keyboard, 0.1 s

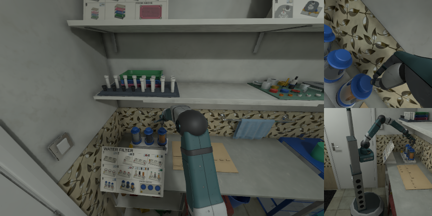R 0 586 717, -2 100 9, -18 -9 98, 0, tips 15 39 125, 16 55 126, 6 44 75. Base. Camera 847, 0 50 86, 100 0 0

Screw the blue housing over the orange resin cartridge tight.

> f1 z12 thumb 0 -15 0 index -1 16 0
